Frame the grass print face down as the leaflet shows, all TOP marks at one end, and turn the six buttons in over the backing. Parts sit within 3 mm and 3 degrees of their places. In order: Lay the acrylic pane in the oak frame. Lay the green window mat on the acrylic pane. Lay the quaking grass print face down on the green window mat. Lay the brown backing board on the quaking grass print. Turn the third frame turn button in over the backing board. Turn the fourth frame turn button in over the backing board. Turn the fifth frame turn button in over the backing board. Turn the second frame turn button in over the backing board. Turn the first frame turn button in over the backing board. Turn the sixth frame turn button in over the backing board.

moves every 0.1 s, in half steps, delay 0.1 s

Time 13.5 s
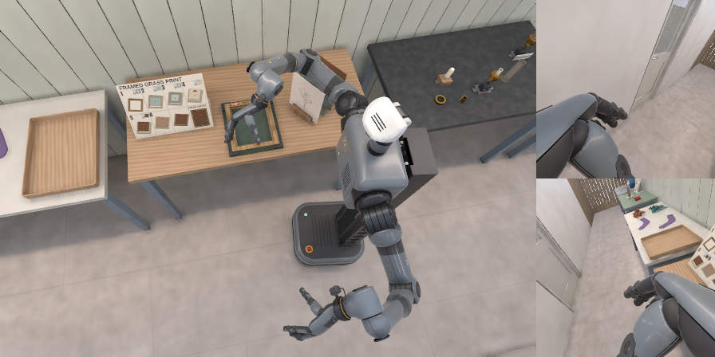C567 R476749396502563423405524518096t517487622i529606623m506607625r482607621e542759495 L523759253435567536536486592096t517513622i529394623m506393625r482393621e623792272

B573500501
B574500501
B574500501
B575500502
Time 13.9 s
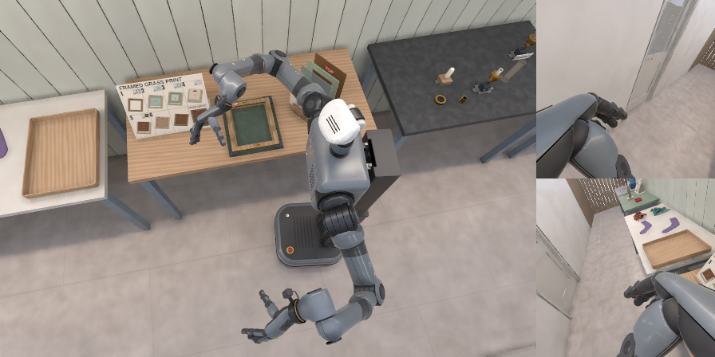C567 R444750394502563423405524518096t517487622i529606623m506607625r482607621e511759493 L491760251435567536536486592096t517513622i529394623m506393625r482393621e592792270

B574500502
B573500502
B572500501
B570500501
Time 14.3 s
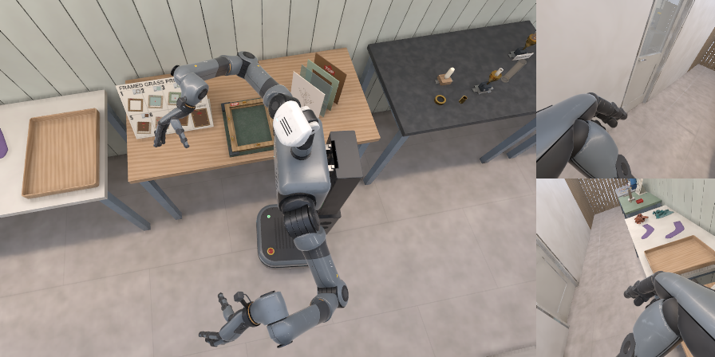C567 R408750391502563423405524517096t517487622i529606623m506607625r482607621e470759490 L456760248435567535535486592096t517513622i529394624m506393625r482393621e553792267

B568500501
B566500501
B563500501
B559500501
